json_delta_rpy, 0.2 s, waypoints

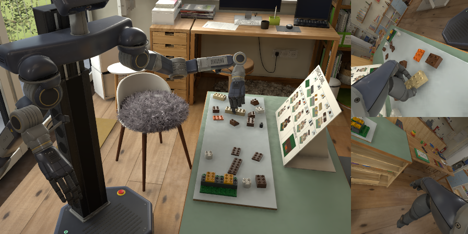R 335 -328 895, 0 0 -100, 100 1 0, 96, tips 15 -12 123, 21 106 124, 4 106 125, -13 107 122, -28 104 102. L 378 574 791, 18 6 -98, -34 94 0, 15, tips 15 -25 124, 15 -66 125, 6 -44 72, -10 -40 64, -21 -39 58. Base. Camera 1083 -692 1601, -56 65 -51, 76 65 0

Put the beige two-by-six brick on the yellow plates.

{"right": {"position": {"x": -0.1, "y": 0.0, "z": 0.0}}, "left": {"position": {"x": 0.8, "y": -2.6, "z": 13.8}, "grip": 0.00, "thumb": {"thumb_x": 0.9, "thumb_y": -16.6, "thumb_z": -4.8}, "index": {"index_x": 1.8, "index_y": 16.3, "index_z": -5.2}, "middle": {"middle_x": 0.0, "middle_y": 0.0, "middle_z": -2.9}, "ring": {"ring_x": 0.0, "ring_y": 0.0, "ring_z": -2.9}, "little": {"little_x": 1.1, "little_y": -0.5, "little_z": -2.4}}, "base": {"forward": 0.0, "left": 0.1, "turn_left": 0.0}}
